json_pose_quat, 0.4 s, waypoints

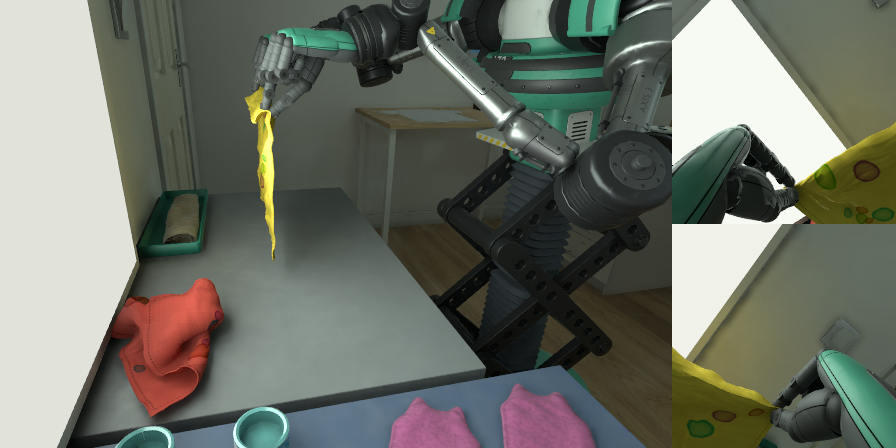R 574 -112 1020, 53 -1 -85, 85 -1 53, 0, tips 15 39 125, 17 51 126, 6 45 63, -10 43 56, -22 41 51. L 575 137 1019, 52 -1 -85, -85 1 -52, 0, tips 14 -36 125, 17 -50 125, 6 -45 63, -10 -43 56, -22 -42 51. Base. Camera 623 737 1089, -22 -89 -39, -97 23 2
{"right": {"position": [0.574, -0.112, 1.020], "rotation": [0.197, 0.684, 0.675, 0.192], "gripper": 0.000, "thumb": [0.015, 0.039, 0.125], "index": [0.017, 0.051, 0.126], "middle": [0.006, 0.045, 0.063], "ring": [-0.010, 0.043, 0.056], "little": [-0.022, 0.041, 0.051]}, "left": {"position": [0.575, 0.137, 1.019], "rotation": [0.190, -0.676, 0.685, -0.195], "gripper": 0.000, "thumb": [0.014, -0.036, 0.125], "index": [0.017, -0.050, 0.125], "middle": [0.006, -0.045, 0.063], "ring": [-0.010, -0.043, 0.056], "little": [-0.022, -0.042, 0.051]}, "base": [0.000, 0.000, 0.000]}

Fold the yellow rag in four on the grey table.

{"right": {"position": [0.605, -0.102, 1.021], "rotation": [0.198, 0.684, 0.675, 0.193], "thumb": [0.016, 0.056, 0.118], "index": [0.020, 0.034, 0.118], "middle": [0.006, 0.044, 0.063], "ring": [-0.011, 0.043, 0.056], "little": [-0.021, 0.041, 0.051]}, "left": {"position": [0.606, 0.147, 1.019], "rotation": [0.191, -0.676, 0.685, -0.196], "thumb": [0.017, -0.054, 0.119], "index": [0.020, -0.034, 0.119], "middle": [0.006, -0.044, 0.063]}, "base": [-0.028, -0.009, 0.000]}
